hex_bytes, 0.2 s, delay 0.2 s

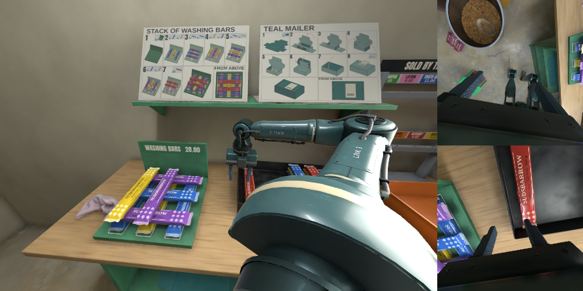R 84 376 475, -1 100 1, 99 1 -10, 59. L -454 145 -53, 0 100 0, 57 0 82, 110. Base. Head -55 26. Camera 506, 0 44 90, 100 0 0

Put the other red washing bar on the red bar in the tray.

875A4D80080080080077D800800800800800800000800800800800800
